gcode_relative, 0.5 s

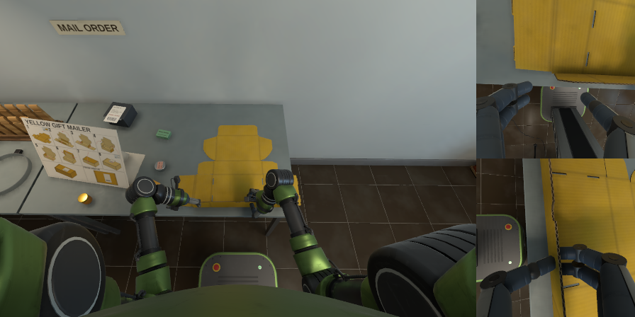R 377 -53 49, 24 41 -88, 97 -1 26, 0, tips 0 -7 125, 12 8 128, -12 6 128. L 355 208 96, 9 -13 -99, -2 -99 13, 73, tips 0 46 146, 12 -41 144, -12 -46 147. Base. Head 0 60. Camera 96 0 925, 50 0 -87, 0 -100 0

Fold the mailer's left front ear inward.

T2 G91 G1 X-4.1 Y2.2 Z-31.3 A-0.1 B0.2 C-0.2 S55.6
T2 M100 (thumb) 0.0 -8.7 -11.6
T2 M100 (index) 0.0 4.8 -7.5
T2 M100 (middle) 0.0 7.5 -10.9
